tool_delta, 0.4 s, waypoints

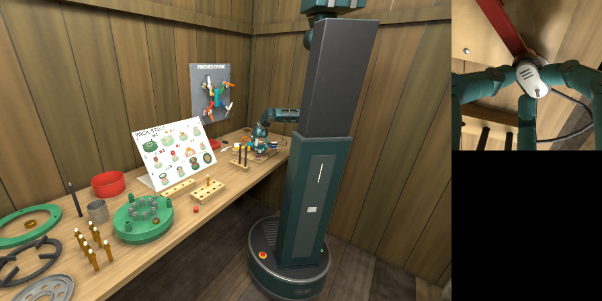R 206 493 1139, 0 100 1, 57 0 -82, 27, tips 0 -20 151, 20 12 149, -19 11 151. Base. Camera 1352, 0 40 92, 100 -1 0

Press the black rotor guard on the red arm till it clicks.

R500500500499499500511t500491502i505503503m494503501 B500500500
